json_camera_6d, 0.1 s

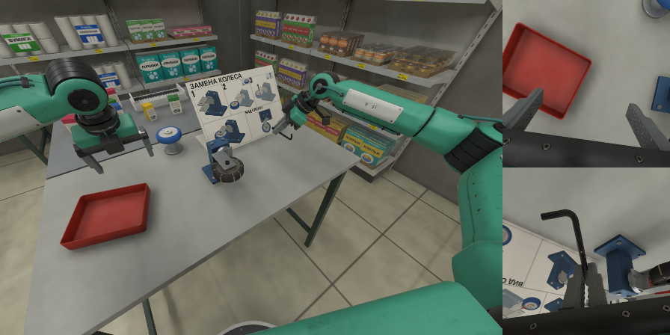R 90 -136 679, -57 46 68, -13 77 -63, 6. L -327 -21 493, -15 56 81, 83 -38 42, 110. Base. Camera 1373, 0 -73 -69
{"right": {"position": [0.090, -0.136, 0.679], "rotation": [0.810, 0.447, 0.380, -0.128, 0.767, -0.629], "gripper": 0.006}, "left": {"position": [-0.327, -0.021, 0.493], "rotation": [-0.544, -0.736, 0.404, 0.825, -0.381, 0.416], "gripper": 0.110}, "base": [0.000, 0.000, 0.000]}

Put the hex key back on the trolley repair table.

{"right": {"position": [0.112, -0.124, 0.701], "rotation": [0.873, 0.105, 0.477, 0.203, 0.810, -0.550], "gripper": 0.000}, "left": {"position": [-0.328, -0.022, 0.492], "rotation": [-0.544, -0.736, 0.404, 0.825, -0.382, 0.416], "gripper": 0.110}, "base": [0.000, 0.000, 0.000]}
